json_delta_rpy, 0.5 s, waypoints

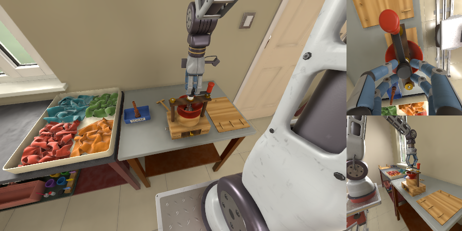R 729 -2 270, 0 0 -100, -99 16 0, 25, tips 18 -20 147, 18 20 147, -18 21 147, -18 -20 147. Camera 304 174 583, 67 -14 -73, -21 -98 0

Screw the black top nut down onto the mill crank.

{"arm": {"position": {"x": 0.1, "y": -0.1, "z": 0.1}, "rotation": {"roll": 0.0, "pitch": 0.0, "yaw": -11.6}, "grip": 0.10, "thumb": {"thumb_x": 0.0, "thumb_y": 7.0, "thumb_z": 0.0}, "index": {"index_x": 0.0, "index_y": -6.7, "index_z": 0.0}, "middle": {"middle_x": 0.0, "middle_y": -6.7, "middle_z": 0.0}, "ring": {"ring_x": 0.0, "ring_y": 7.8, "ring_z": 0.0}}}
